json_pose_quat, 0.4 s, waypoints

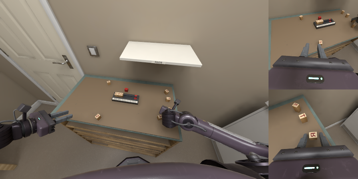R 426 -284 922, 58 -44 -68, -60 -80 0, 43. L 383 319 1047, 63 -52 -58, -64 -77 0, 29. Base. Camera 132 -7 1479, 67 -6 -74, -9 -100 0
{"right": {"position": [0.426, -0.284, 0.922], "rotation": [0.128, 0.870, -0.292, 0.377], "gripper": 0.043}, "left": {"position": [0.383, 0.319, 1.047], "rotation": [0.156, 0.834, -0.304, 0.433], "gripper": 0.029}, "base": [0.000, 0.000, 0.000]}

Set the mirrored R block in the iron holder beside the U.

{"right": {"position": [0.426, -0.284, 0.923], "rotation": [0.127, 0.870, -0.292, 0.377], "gripper": 0.023}}
